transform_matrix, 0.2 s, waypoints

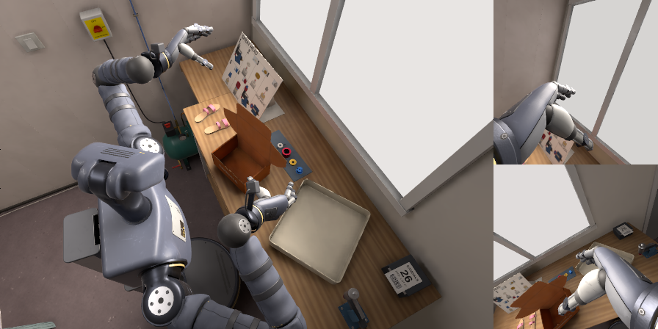R 410 -29 515, 21 84 -51, 90 -37 -24, 96, tips 15 -12 123, 21 106 124, 4 106 125, -13 107 122, -28 104 102. L 362 399 660, 89 -7 -45, -27 -88 -39, 96, tips 15 12 123, 21 -106 124, 4 -106 125, -13 -107 122, -28 -104 102. Base. Camera 249 -344 1223, 14 48 -86, 95 -31 -2
right matrix: 0.393 0.896 0.208 0.410 0.405 -0.371 0.836 -0.029 0.825 -0.245 -0.509 0.515; gripper: 0.096; thumb: 0.015 -0.012 0.123; index: 0.021 0.106 0.124; middle: 0.004 0.106 0.125; ring: -0.013 0.107 0.122; little: -0.028 0.104 0.102
left matrix: 0.367 -0.265 0.892 0.362 -0.469 -0.881 -0.069 0.399 0.803 -0.393 -0.448 0.660; gripper: 0.096; thumb: 0.015 0.012 0.123; index: 0.021 -0.106 0.124; middle: 0.004 -0.106 0.125; ring: -0.013 -0.107 0.122; little: -0.028 -0.104 0.102
base: 0.000 0.000 0.000

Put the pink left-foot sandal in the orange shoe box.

right matrix: 0.393 0.896 0.208 0.410 0.404 -0.372 0.836 -0.029 0.826 -0.244 -0.508 0.515
left matrix: 0.367 -0.265 0.892 0.362 -0.469 -0.880 -0.069 0.399 0.803 -0.393 -0.447 0.660
base: -0.010 0.000 0.113
